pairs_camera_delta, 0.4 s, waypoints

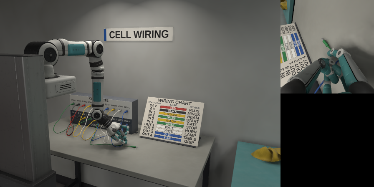R -93 306 1501, 70 70 14, -57 43 70, 21, tips 0 28 98, 14 -5 146, -7 -11 122, -9 12 146, -26 -8 109. Base. Camera 643, 1 -98 -20

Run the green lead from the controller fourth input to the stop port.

position x=+19 y=+30 z=-4 rotation rx=+0.0 ry=-3.4 rz=-0.7 grip=+1 thumb thumb_x=+0 thumb_y=-1 thumb_z=+2 index index_x=+0 index_y=+0 index_z=+0 middle middle_x=-2 middle_y=-2 middle_z=-4 ring ring_x=+0 ring_y=+0 ring_z=+0 little little_x=+0 little_y=+0 little_z=+0 | base forward=+0 left=+0 turn_left=+0.0
